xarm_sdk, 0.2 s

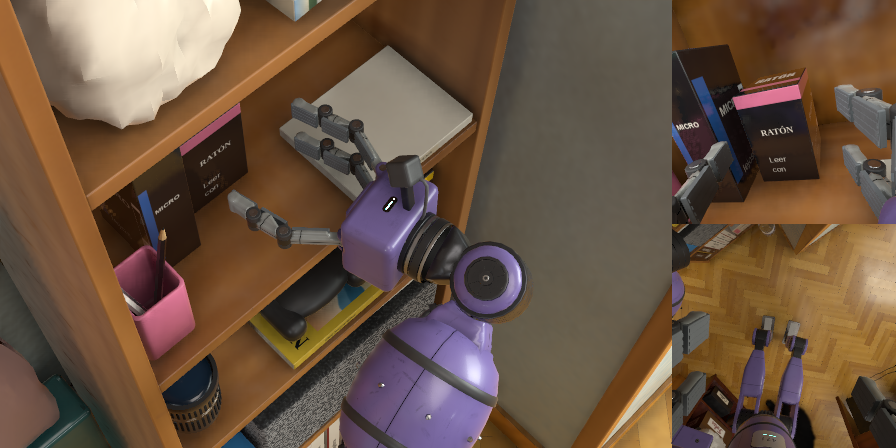R 420 33 594, 0 0 -100, 0 -100 0, 128. L 606 477 365, 53 84 -6, 84 -54 -3, 98. Camera 31 404 1267, 49 1 -87, 3 -100 0
right.set_servo_cartesian([419.7, 32.6, 594.2, 180.0, -0.1, 0.0])
right.set_gripper_position(850)
left.set_servo_cartesian([606.1, 477.4, 365.1, -151.2, -86.0, 28.9])
left.set_gripper_position(651)

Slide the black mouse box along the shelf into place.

right.set_servo_cartesian([419.6, 32.7, 594.1, 180.0, 0.0, 0.0])
left.set_servo_cartesian([610.2, 477.2, 362.1, -179.9, -84.9, 59.5])
